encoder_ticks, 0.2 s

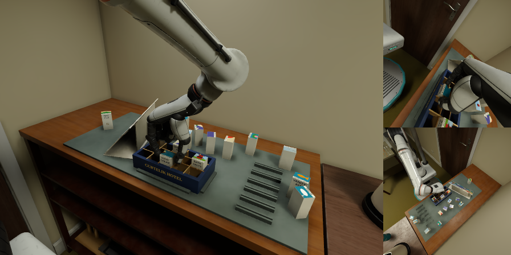R joints 16 10 111 10 89 -148, 492 6 87, 0 0 -100, -2 100 0, 28, tips 21 32 177, 21 101 178, 9 63 100, -14 58 87, -31 57 81. Torso joints 412. Base. Camera 80 -277 436, 79 40 -46, 47 -88 5
2225,2160,3308,2163,3065,365,28,21,32,177,21,101,178,9,63,100,-14,58,87,-31,57,81,412,0,0,2048

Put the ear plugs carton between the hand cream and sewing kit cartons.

2226,2149,3292,2150,3090,375,28,22,32,177,21,100,178,9,63,103,-14,57,90,-30,57,83,412,0,0,2048
